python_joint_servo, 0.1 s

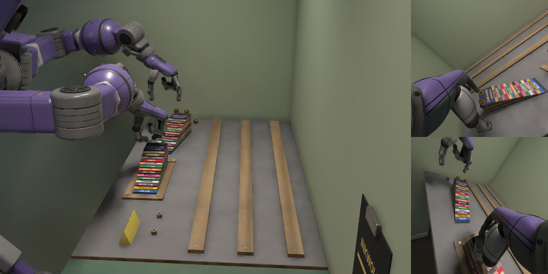R joints 123 8 -92 104 -121 66 -116, 457 165 66, -3 3 -100, 76 65 0, 4, tips 18 32 107, 18 59 108, 7 44 65, -10 42 58. L joints 114 96 -73 115 81 -63 22, 458 424 123, 0 0 -100, -100 -1 0, 48, tips 15 -3 124, 15 -90 126, 6 -44 74, -10 -40 66. Torso joints 354. Base. Camera 706 -1086 558, -7 93 -35, 100 8 0
right.servo_j([2.143, 0.148, -1.610, 1.820, -2.111, 1.158, -2.030])
right.gripper.move(0.004)
right.move_thumb(0.018, 0.032, 0.107)
right.move_index(0.018, 0.059, 0.108)
right.move_middle(0.007, 0.044, 0.065)
right.move_ring(-0.010, 0.042, 0.058)
left.servo_j([1.989, 1.676, -1.275, 2.011, 1.417, -1.106, 0.390])
left.gripper.move(0.048)
left.move_thumb(0.015, -0.003, 0.124)
left.move_index(0.015, -0.090, 0.126)
left.move_middle(0.006, -0.044, 0.074)
left.move_ring(-0.010, -0.040, 0.066)
torso.move(0.354)
base.move(0.000, 0.000, 0.000)

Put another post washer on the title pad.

right.servo_j([2.138, 0.147, -1.614, 1.823, -2.119, 1.157, -2.025])
right.gripper.move(0.000)
right.move_thumb(0.018, 0.036, 0.105)
right.move_index(0.019, 0.054, 0.106)
left.move_thumb(0.015, -0.004, 0.124)
left.move_ring(-0.010, -0.040, 0.065)
